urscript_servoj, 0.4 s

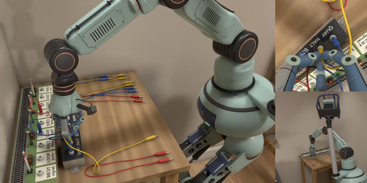R joints -12 38 71 -2 57 -4, 588 125 76, 6 2 -100, 95 29 7, 3, tips 0 -8 145, 9 4 145, -9 4 145. Torso joints 194. Base. Camera 557 744 612, -24 -80 -55, -96 29 0
servoj([-0.2043, 0.6556, 1.2442, -0.0398, 0.9976, -0.0756])
rq_move(250)
set_thumb([0.000, -0.008, 0.145])
set_index([0.009, 0.004, 0.145])
set_middle([-0.009, 0.004, 0.145])
set_torso([0.194])
set_base([0.000, 0.000, 0.0000])

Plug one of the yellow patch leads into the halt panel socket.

servoj([-0.2040, 0.6548, 1.2405, -0.0393, 1.0098, -0.0759])
rq_move(255)
set_thumb([0.000, -0.010, 0.145])
set_index([0.008, 0.004, 0.144])
set_middle([-0.007, 0.004, 0.144])
